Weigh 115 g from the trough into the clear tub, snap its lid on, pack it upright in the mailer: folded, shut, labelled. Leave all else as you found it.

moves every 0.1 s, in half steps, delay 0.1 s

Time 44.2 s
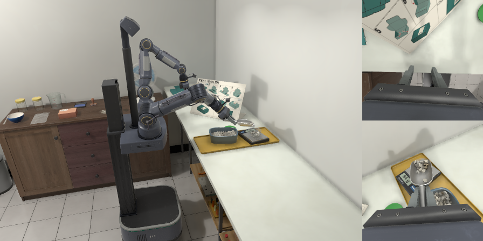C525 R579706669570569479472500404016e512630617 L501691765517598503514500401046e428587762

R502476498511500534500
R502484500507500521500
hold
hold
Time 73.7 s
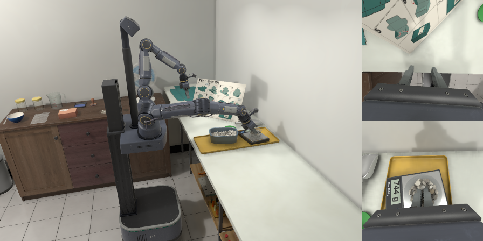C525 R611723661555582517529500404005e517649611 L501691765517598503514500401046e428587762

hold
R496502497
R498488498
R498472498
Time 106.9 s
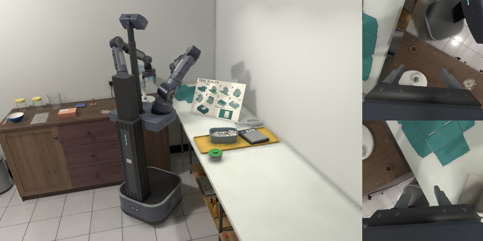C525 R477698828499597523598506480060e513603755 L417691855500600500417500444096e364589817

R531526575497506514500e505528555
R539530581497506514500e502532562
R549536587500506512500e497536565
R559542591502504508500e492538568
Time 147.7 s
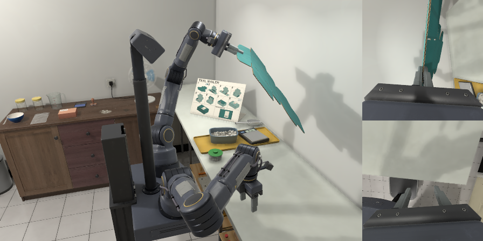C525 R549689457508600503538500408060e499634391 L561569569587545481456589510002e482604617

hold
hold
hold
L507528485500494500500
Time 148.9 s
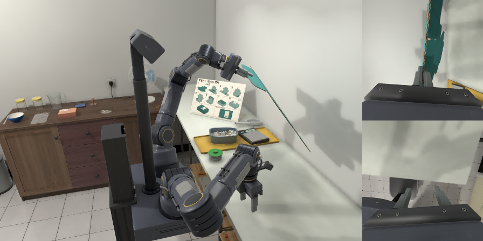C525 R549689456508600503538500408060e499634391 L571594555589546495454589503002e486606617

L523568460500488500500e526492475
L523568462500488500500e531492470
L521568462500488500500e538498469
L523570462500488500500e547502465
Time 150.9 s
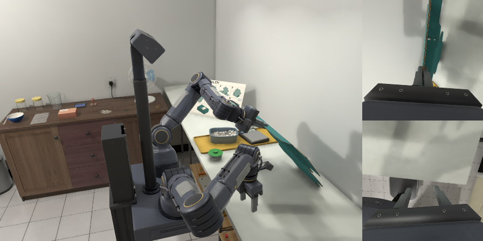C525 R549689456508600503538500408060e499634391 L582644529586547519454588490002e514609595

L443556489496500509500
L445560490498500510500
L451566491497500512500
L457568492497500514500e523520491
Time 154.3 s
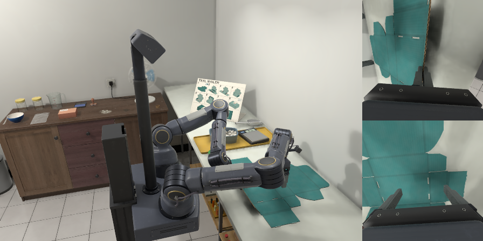C525 R598709519500600500522500402110e562647449 L559724525555583512419556483002e538645588

hold
hold
R493536521
R491572541
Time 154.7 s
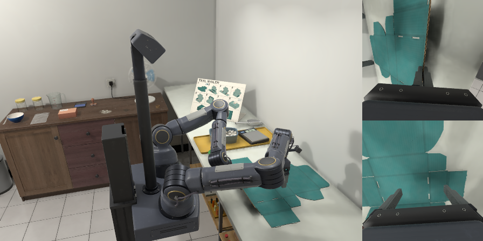C525 R598709519500600500521500402110e562647449 L560724525555583512419556483002e538645588

R489590551e519554545
R491586547e515556542
R493568529e511544533
R495548511e504530511 L498500500498500500534
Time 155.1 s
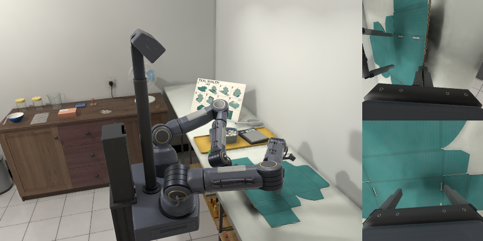C525 R597728529500600500522500402110e565656457 L560724525555583512419556483002e538645588

R498536502
R498534498
R498522500
L499496506
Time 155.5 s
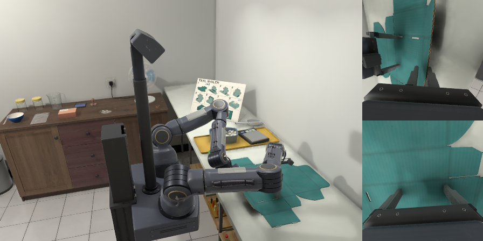C525 R597733530501600500521500402110e566660459 L559724525555583512419556482021e538645588

L497488530500500502500
L493478558499500504500
L492472574499500504500
R497522497500500502500 L496470575499500506500e450470579
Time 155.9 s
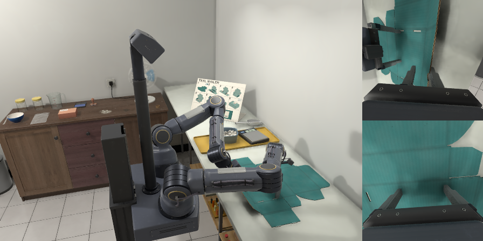C525 R597733530501600500521500402110e566660459 L558721532554584511418555482036e535642595

L520476558499500506500e457480564
L547484537498500508500e470490542
L565494523e487502522
L574506519e500516510
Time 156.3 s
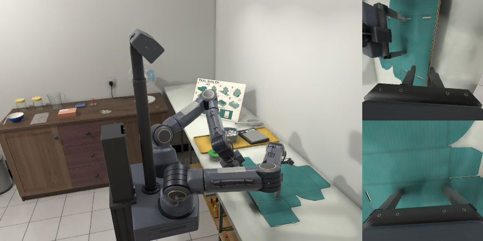C525 R597733530500600500520500402110e566660459 L564717543549586510416550482036e527638608

L570526516
L562540514
L539530509
L512508503
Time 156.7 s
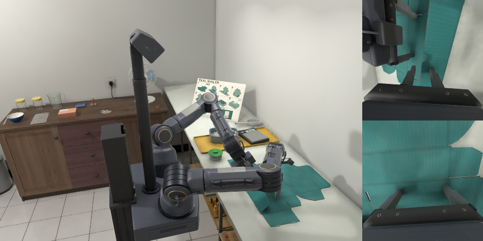C525 R597733530501600500520500402110e566660459 L577723546549587510415550482036e528642609

L490484498
L475462494
L459452491502500500500e485468501
L452454487499500504500e485470503
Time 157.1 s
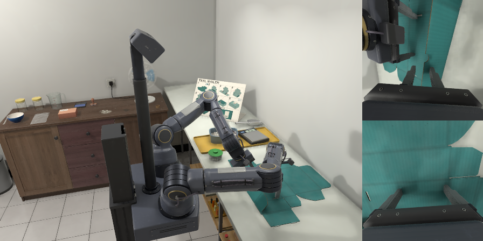C525 R597733530501600500520500402110e566660459 L575719546549587510415550482036e527640609

L450458487499500504500e485470501
L451460489499500504500e486470499
L467476491
hold
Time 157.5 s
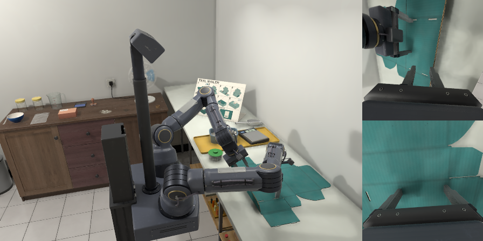C525 R597733530501600500520500402110e566660459 L564710543547588509414547481036e523633610

hold
hold
L498498500
L495498503500498500464
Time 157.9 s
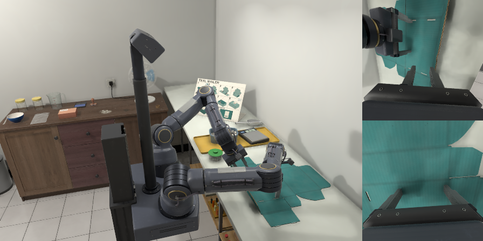C525 R597733530501600500520500402110e566660459 L564710543546588510414547481036e523632610

L479502520494488501500
L464506541487480501500
L455508554485474503500
L453508555485474503500e449500554
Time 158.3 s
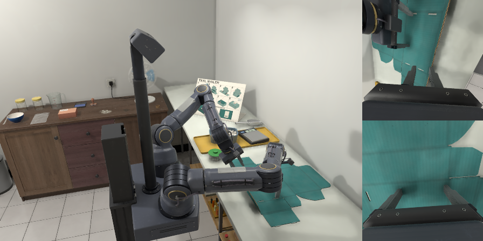C525 R597733530501600500520500402110e566660459 L559710549545589509416545470026e519632614

L454508551485474503500e447504554
L454508551485474503500
L454508551485474501500
L458512550484474500500
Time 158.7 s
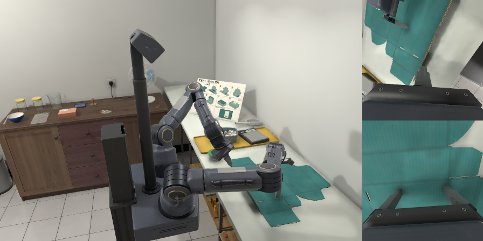C525 R597733530501600500521500402110e566660459 L549712560542591507423539450000e508631625

L477538540483472502500e460530542
L496564534483470502500e485558538
L514564530483468502500e495564532
L522546531481468502500
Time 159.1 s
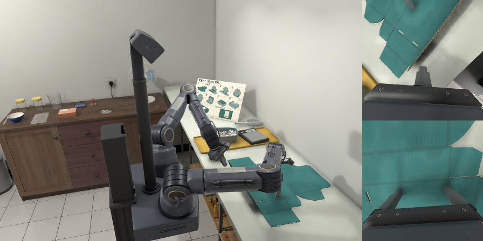C525 R597733530500600500521500402110e566660459 L545722568539592504435531431000e499637634

L536516531481468502500
L549492527481468502500
L557478513481468502500
L558478497481470502500
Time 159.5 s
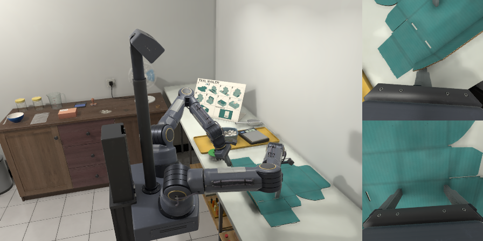C525 R597733530501600500521500402110e566660459 L554724574537593500453519414000e496643638

L553482481483470502500
L548486470483470502500e538522486
L538492459482470500500
L528498455482468500500
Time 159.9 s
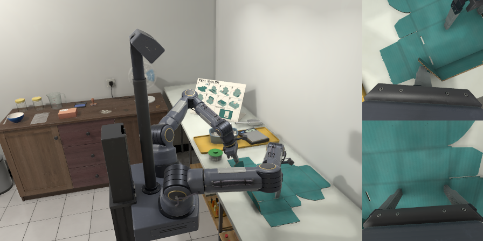C525 R597733530501600500521500402110e566660459 L564721571536593497471508405000e501645636

L517502451482468500500
L507504448481468502500
L498508446481468502500e533526483
L488514446481470502500e527534488
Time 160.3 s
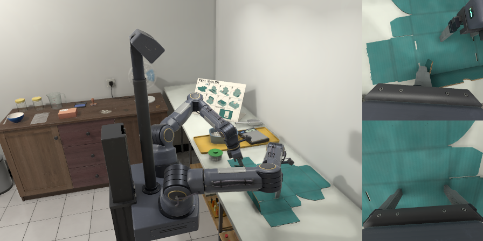C525 R597733530501600500521500402110e566660459 L568721562536593492494494400000e508649632

L477520448481470502500
L471524455483470502500
L478516470488480499500
L488500491
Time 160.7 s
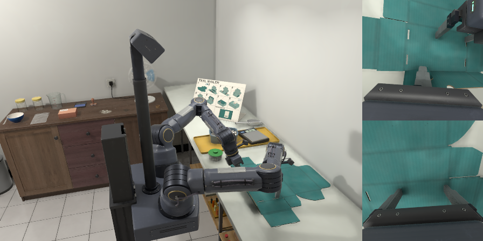C525 R597733530500600500521500402110e566660459 L564725551537592488518480404000e514655629

L492466510500500500500
L491434521
L490418524e461450518
L494426525500500502540e461458518
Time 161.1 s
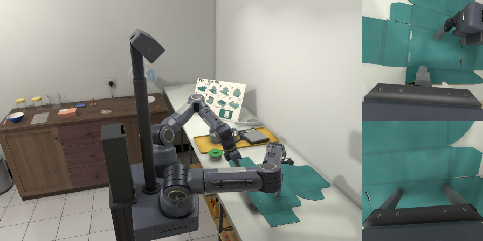C525 R597733530501600500521500402110e566660459 L562716553538592488519479404000e511651631

L525468534502502509540e484486509
L558508542504502517540e513514495
L576532546505502522540e535532483
L580536547505502522540e540532478
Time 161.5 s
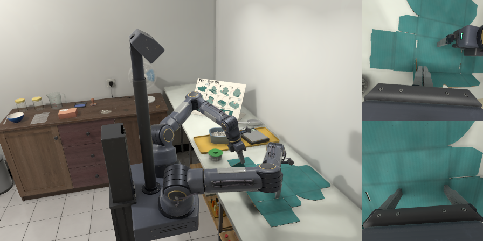C525 R597733530501600500521500402110e566660459 L569712561530595489520483404009e507647632

L581538549507502522540e545532471
L581538549508504520540e551534462
L576538544506504520540e553532456
L568540542506502518537e549534456
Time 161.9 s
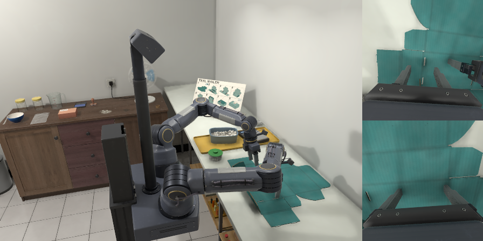C525 R597733530500600500521500402110e566660459 L585719570516598492520489403059e517654626

L567542540506502518500
L562544536505502515500
L541544519504500509500
L514542501
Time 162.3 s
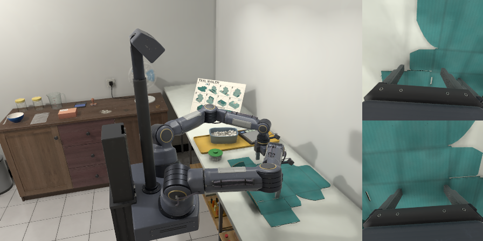C525 R597733530500600500521500402110e566660459 L599728578502600495519495402096e528661615

L503528488
L503508484
L504500480
L502500482
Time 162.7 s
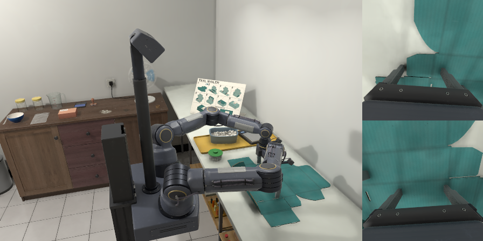C525 R597733530501600500521500402110e566660459 L601733577501600497520497402097e530664612

L501500488
hold
hold
L498500500
L497502505e496512507
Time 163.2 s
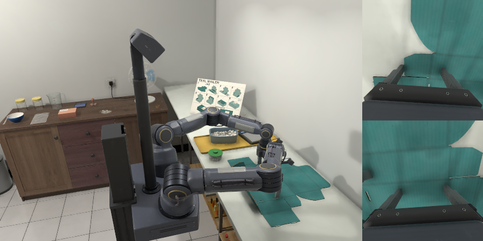C525 R597733530500600500521500402110e566660459 L601733576501600497520497402097e531664611

hold
hold
L500502498
L501502494
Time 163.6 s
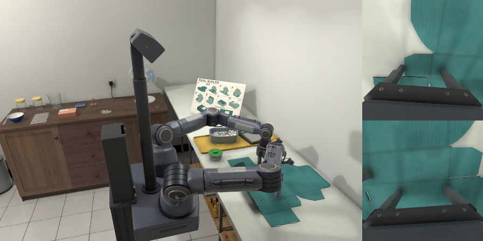C525 R597733530501600500521500402110e566660459 L601733576501600497519497402096e531665611

hold
L499500494
hold
hold
L499490496490500498500
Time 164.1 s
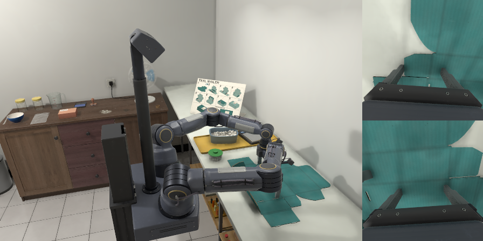C525 R597733530500600500521500402110e566660459 L601733576501600497520497402097e531665611

L499476494484500497500
L500464492484500497500
L501460488486500497500
L502458482490500498500
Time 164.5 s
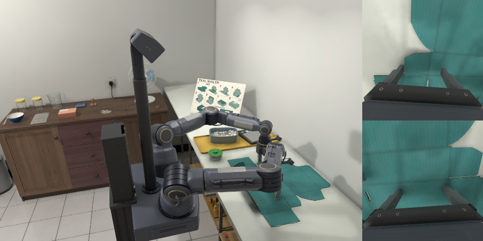C525 R597733530500600500521500402110e566660459 L601729576502599489520489403097e529664613

L503460478492500498500
L504462472
L505466470494500499500
L503480476e506500491
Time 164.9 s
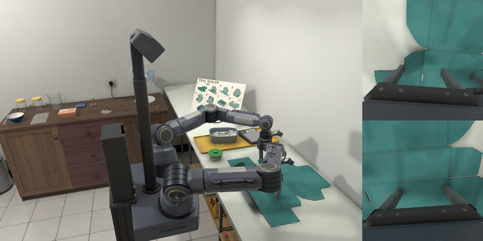C525 R597733530500600500521500402110e566660459 L602721572503599485520485403097e529660613

Le503506497
L499500494
hold
hold
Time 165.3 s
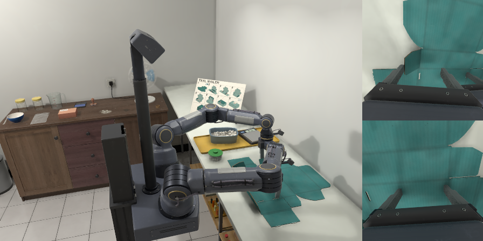C525 R597733530500600500521500402110e566660459 L603719570503599484520484403097e530660612

L494492519486500497460
L490488547473500494460
L486514571465500492460e450548567
L484544570462500494500e446570560
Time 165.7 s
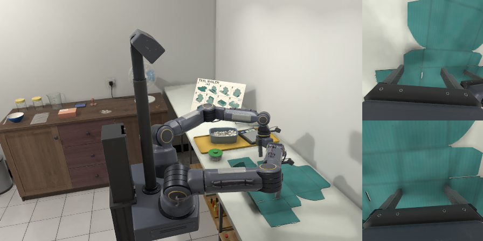C525 R597733530500600500521500402110e566660459 L601718577506596473519472406096e526661618

L489562551464500494460e458574540
L494558525469500493460e470568522
L501534494475500494471e487552505
L503510476482500496500
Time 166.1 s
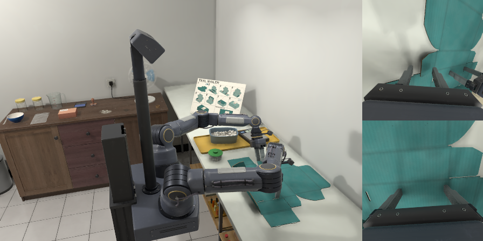C525 R597733530500600500521500402110e566660459 L600729585510586450517449416043e517675627

L503488476
L500476490498500500500
L500464490
L502458480
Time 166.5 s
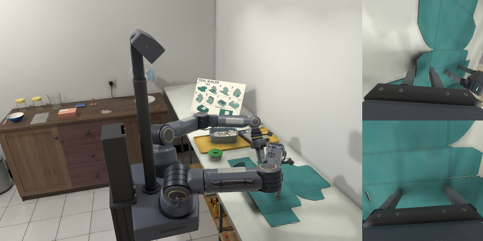C525 R597733530500600500521500402110e566660459 L600727582511583445516444419036e516678627

L506458464504500501500
L509464453510500502500e525476479
L511476443510500502500
L512488439508500502500
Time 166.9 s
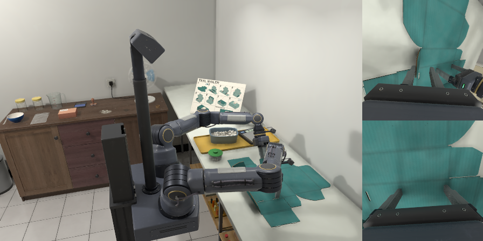C525 R597733530500600500521500402110e566660459 L602719574510585449517448416036e519672625

L512500437
L510510439
L509524443
L509536451e518526473
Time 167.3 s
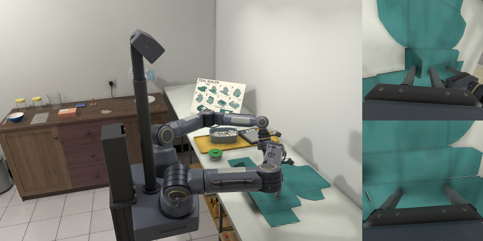C525 R597733530500600500521500402110e566660459 L604719561510587451517450415036e525670619

L507548461
L505550468
L502534484
L501506496
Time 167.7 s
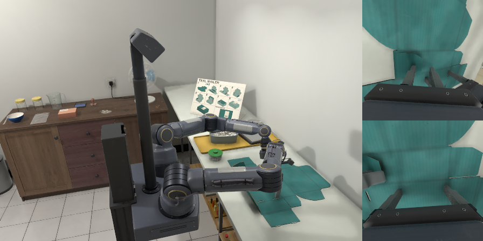C525 R597733530500600500521500402110e566660459 L606728554510587451517450415036e528675614

L497480505500500500500
L497452516
L493434533504500499500e492468517
L488438543510500502500
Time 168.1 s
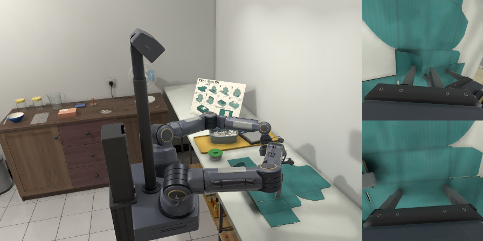C525 R597733530500600500521500402110e566660459 L605722556510587451517451415036e528673615

L489444551514500503500
L491450549514500503500
L493468531
L495488511504500501500
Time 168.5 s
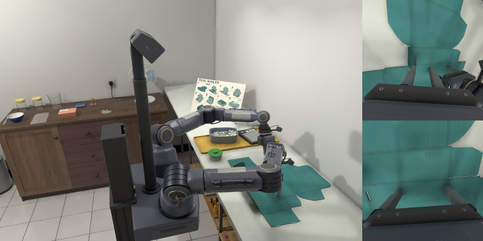C525 R597733530500600500521500402110e566660459 L604712565508591459518458411036e526664618

hold
hold
hold
hold
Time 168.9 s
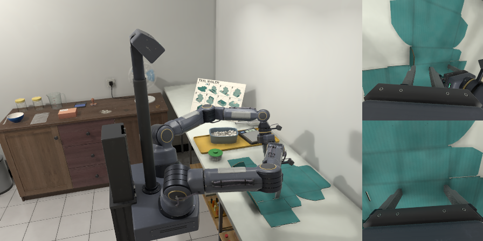C525 R597733530500600500521500402110e566660459 L603711567508591460518459410036e525662618

hold
R500500498500500500460 L473510521508500502540
R503480495500502500500 L447524544518500504540
R507468477500502500500 L432530558521500505540e457492546
R507470461e495490468 L425530559521500505540e455494545
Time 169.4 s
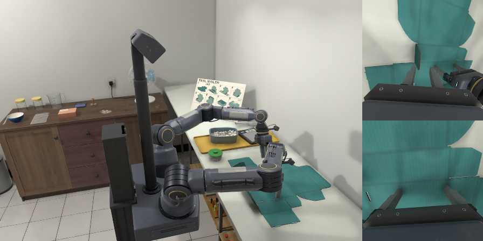C525 R598732529500600500520500402110e566659459 L598713571507594466519465408036e522661622

R505498466 L425530559522500503540e452488542
R501524486 L428534558523500505540e455484535
R498534498 L435532553521500505540e461486528
R498534500 L442532547518500504534e466492523
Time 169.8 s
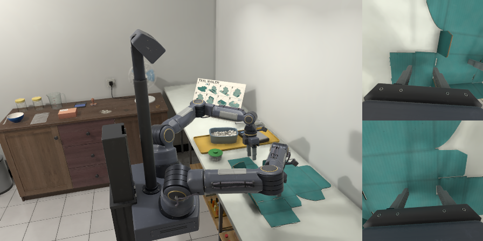C525 R599731524500600500520500402070e565659454 L583720584504598482520481404062e511658632

R498524500 L444536547518500504500e469498522
L450538542518502504500e474498517
L469542522e490512508
L489542502504500501500
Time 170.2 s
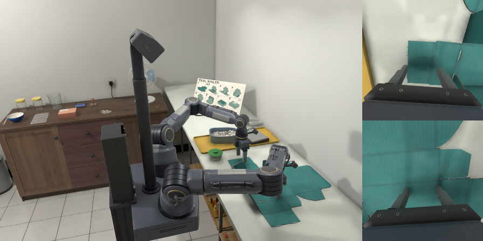C525 R599733524501600500520500402070e565660454 L571728594502600494519494402086e504657636

L503526488
L503510484
L502502480
L503500478
